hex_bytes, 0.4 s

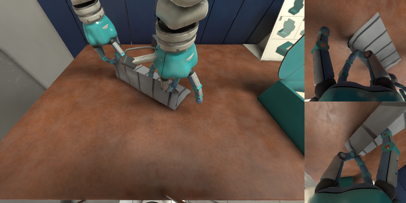R 56 194 203, 14 97 18, 60 -23 77, 0, tips 0 -6 124, 76 0 122, 0 5 122, -75 0 122. L -131 194 340, 13 98 17, 59 -21 78, 0, tips 0 5 123, 76 0 122, 0 -7 123, -75 0 122. Base. Head 0 52. Camera 286, 0 79 62, 100 0 0

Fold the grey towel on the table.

7FE63C914800800800FFF80080080080080080080080080080080080080262C913800800800FFF800800800800800800800800800800800800800800800800800
